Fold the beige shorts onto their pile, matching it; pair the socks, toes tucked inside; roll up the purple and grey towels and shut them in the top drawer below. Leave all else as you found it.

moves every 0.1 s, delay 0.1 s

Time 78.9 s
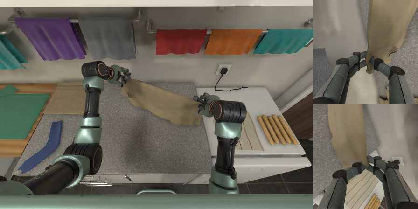C553 R554635351493574567538440570000t500494644i512507645m488506647e553630240 L460635394530573561474568431000t500515644i512498647m488498646e443619282 E500554

R491520476495499506500 L491520473498501503500
R491519477496499506500 L491520473498500503500
R491520477496498506500 L491520473498500503500
R491520477496498505500 L491519474498501502500
R491520477496498505500 L492520475498501502500
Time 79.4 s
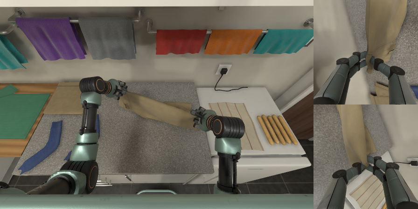C553 R549646340484578561542450576000t500494644i512507645m488506647e554628228 L455646381526577559470564429000t500515644i512498646m488498646e440625269 E500554

R490522476495498506500 L491522475497501503500m500522487
R491523476495498506500 L490523476
R491523477496498505500 L490522477498500502500
R490523477496497504500 L490523477497500501500
R489523476496497504500 L489523478497500501500
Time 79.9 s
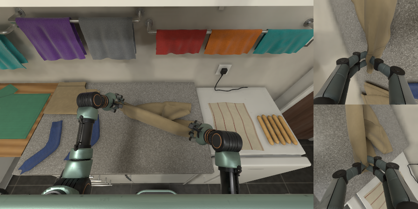C553 R543658328475581554543460581000t500494644i512507645m488506647e554626217 L450658369524580555467560427000t500515644i512498646m488498646e436628258 E500554

R490524476496497504500 L489524477497500501500
R490523477496497504500 L490523477498500501500
R491524477495497504500 L490523477498500501500
R491524477495498504500 L490524477498500501500
R491524478496498504500 L490523478497500502500
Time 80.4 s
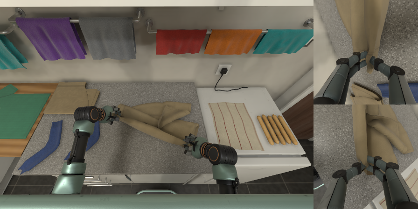C553 R538671316467583545541470586000t500494644i512507645m488506647e554622209 L445671357523583551467556424000t500515644i512498646m488498646e431629247 E500554

R491522479496497504500 L490522478
R493518482496498504500 L492518482498500501500
R495512487 L494513487
R498507493499499501500 L497506493
hold
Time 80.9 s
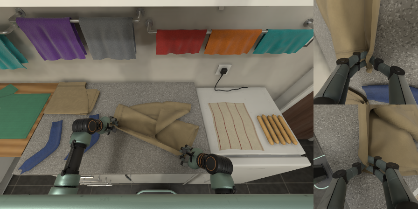C553 R534681307461583540540477588000t500494644i512507645m488506647e554621206 L441681348522585549466553422000t500515644i512498646m488498646e428629240 E500554

hold
R500499499
hold
hold
hold
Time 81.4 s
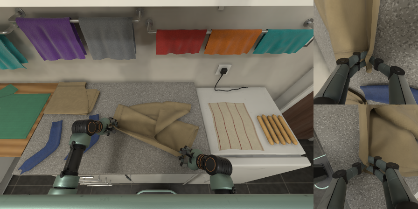C553 R534681307461583539540477589000t500494644i512507645m488506647e554621206 L440681348522585549466553422000t500515644i512498646m488498646e428629240 E500554

hold
R500500497499500501500 L499501497
R498502494497500502500 L498502494499500501500
R497503491496499502500 L497504491498500501500
R496503490495499502500 L496504490498500501500
R497503491496499501500 L496504491498500501500
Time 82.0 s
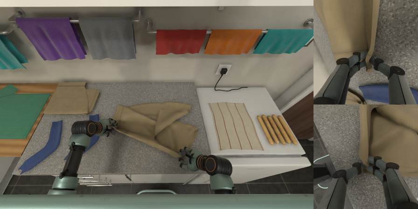C553 R533683304458584535539483590000t500494644i512507645m488506647e555621206 L439683345521586547465551421000t500515644i512498646m488498646e427628239 E500554

R498502493497499501500 L497502493
R499501496
R500500498
L500500499
hold
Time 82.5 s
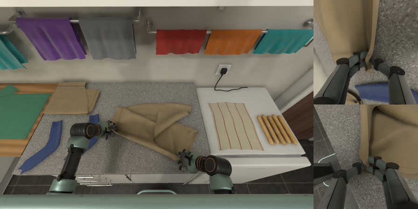C553 R532683303457585532539485591000t500494644i512507645m488506647e554621206 L438683344520586546465550421000t500515644i512498646m488498646e426628238 E500554

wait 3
Rt500527482i500479489m500475486
Rt500518489i500487493m500484491
Rt500500497i500501498m500501497
Rt500487501i500512501m500513500
Rt500484501i500513501m500514500
Rt500484502i500512502m500514501
Rt500494501i500505501m500506500
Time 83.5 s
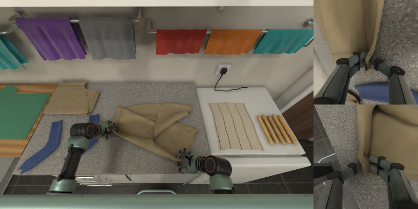C553 R532683303457585532539485591026t500477645i512521647m488521646e554621206 L438683344520586546465550421000t500515644i512498646m488497646e426628238 E500554

Ri500501500m500501500
Rt500502500i500499500
hold
R500499499499500500500
R498499496496500501500
R496498492492499502500
R494499487490498504500
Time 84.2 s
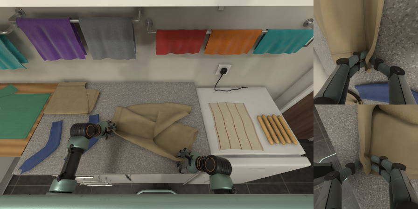C553 R531683302456585529539489592025t500478645i512520647m488520646e554621207 L438683344520586546465550421000t500515644i512498646m488497646e426628238 E500554

R493499482490498505500
R492500479492498505500
R491499479495499505500
R493495484497499504500
R497490489497499502500 L500500499
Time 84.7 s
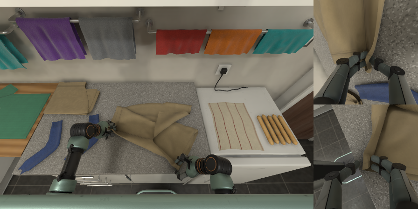C553 R527683292449585515536505593025t500478645i512520647m488520646e554620205 L438683344520586546465550421000t500515644i512498646m488497646e426628238 E500554

R502483495
R505479500499500499500
R507478502500500498500
R507479504500501497500
R509481507500501496500
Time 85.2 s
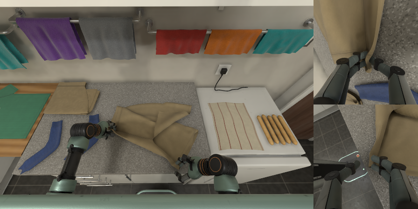C553 R529674291450585513536507593025t500478645i512520647m488520646e555620204 L438683344520586546465550421001t500515644i512498646m488497646e426628238 E500554

R511483511499500494500
R513487514499500493500
R512489517499501494500
R512491517499501494500
R512492517500501493500
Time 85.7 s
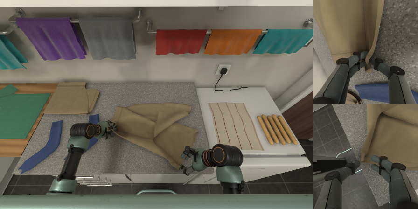C553 R535667298459590513538504592025t500478645i512520647m488520646e556624213 L438683344520586546465550421001t500515644i512498646m488497646e426628238 E500554

R512493518500501493500
R511493518500501493500
R512494518499500493500
R512495518499500494500
R512495518500501494500
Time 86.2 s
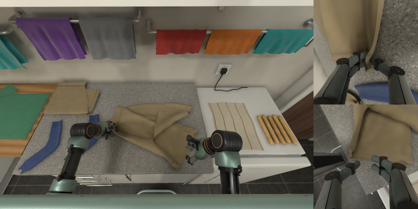C553 R541663308471595512539500592025t500478645i512520647m488520646e556628225 L438683344520586546465550421001t500515644i512498646m488497646e426628238 E500554

R512495519500501493500
R511496519500501493500
R511497519500501493500
R512497518500501493500
R512497517500501493500
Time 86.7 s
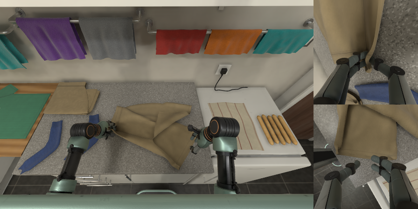C553 R548662318482598513540496591025t500478645i512520647m488520646e555630236 L438683344520586546465550421001t500515644i512498646m488497646e426628237 E500554

R509498514500501494500
R506498510500501496500
R503498504501500498500
hold
hold
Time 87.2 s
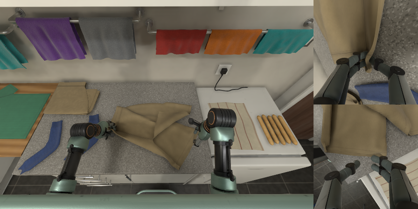C553 R551661324490599513541492591025t500478645i512520647m488520646e555630241 L438683344520586546465550421001t500515644i512498646m488497646e426628237 E500554

R500500499
hold
hold
L502500499 B500501500
L504500500 B499503500
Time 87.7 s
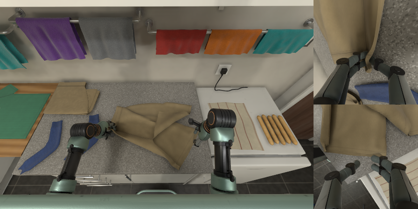C553 R551661324490599513541492591025t500478645i512520647m488520646e554630241 L438683344520586546465550421001t500515644i512498646m488497646e426628237 E500554

R500499499 L506500500 B499505500
L507499500 B499507500
L509499501 B499509500
L511500502 B498511501
L513500502 B498513501
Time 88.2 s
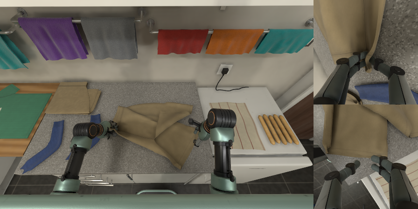C553 R551661324490599513541492591025t500478645i512520647m488520646e554630241 L442683344520587546465550421001t500515644i512498646m488497646e430629238 E500554

L514500502500501500500 B497514501
L514500502 B497515500
L515500502 B497515500
L516500502 B498516501
L517500503 B497517501
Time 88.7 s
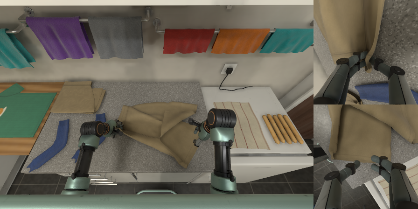C553 R551661324490599513541492591025t500478645i512520647m488520646e554630241 L450683346521586546464550421001t500515644i512498646m488497646e438630240 E500554

L517500502 B497516501
L516499502 B497516500
L515499502 B498515501
L515500502 B498514501
L513500502 B498513501
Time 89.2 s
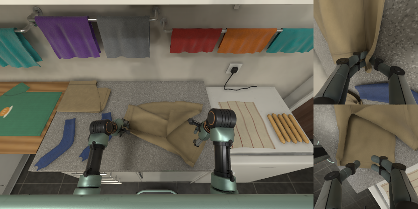C553 R551661324490599513541492591025t500478645i512520647m488520646e554630241 L458683347521587546464550421001t500515644i512498646m488497646e448630241 E500554

L511499501 B498511500
L509499501 B498509500
L507500501 B498507500
L506500500 B499506500
hold
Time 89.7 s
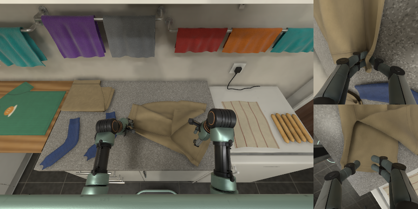C553 R551661324490599513541492591025t500478645i512520647m488520646e554630241 L463683348521587546464550421001t500515644i512498646m488497646e453630242 E500554

L502500499 B500502500
hold
hold
hold
R499500504500496499500t500495500i500505500m500505500 L500499499
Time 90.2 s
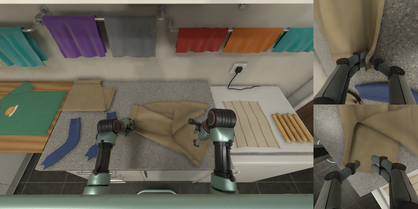C553 R551661324490599513541492591025t500478645i512520647m488520646e554630241 L464683348521587546464550421001t500515644i512498646m488497646e453630242 E500554

R498500511500492498500t500492500i500507500m500508500
R496501517501487498500i500507500m500507500
R495501521501484498500i500504500
R496502522501483498500t500499500
R496501522501482498500
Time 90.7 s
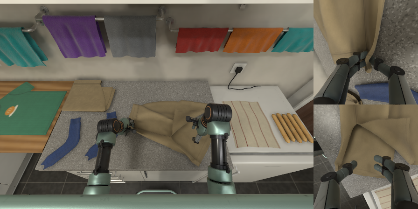C553 R549662332490599512522490597040t500471645i512528647m488528646e553629250 L464683348521587546464550421001t500515644i512498646m488497646e454630242 E500554

R496502521501482499500
R495502521501482499500
R495502520501483499500
R495502519501482499500
R495502518502482499500
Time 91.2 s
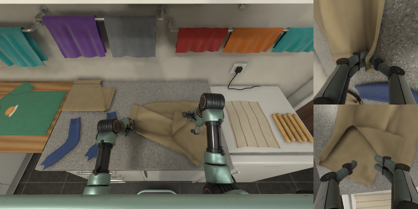C553 R547664343489599509489489599040t500471645i512528647m488528646e553627262 L464683348521587546464550421001t500515644i512498646m488497646e454630242 E500554

R496502517502483499500
R495502517502482499500
R495502517502482499500
R495503515502483499500
R496503514501483499500
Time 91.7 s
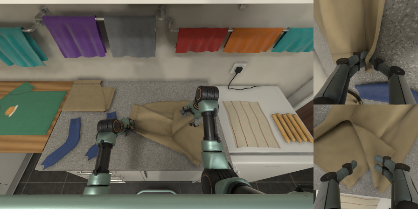C553 R544665352488599508458487590040t500471645i512528647m488528646e553625270 L464683348521587546464550421001t500515644i512498646m488497646e454630242 E500554

R495503514499482496500
R495502515498482494500
R493503515499482494500
R494503514501483494500
R495504512502483495500
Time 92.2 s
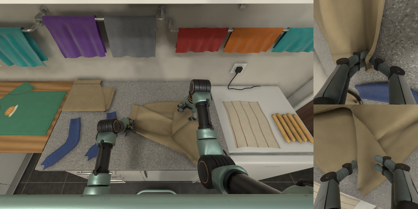C553 R542668361495600504428494570040t500471645i512528647m488528646e549620279 L464683348521587546464550421001t500515644i512498646m488497646e454630242 E500554

R495503512502483497500
R495504512500482498500
R495504512499482498500
R495504511499482498500
R495504510499483498500
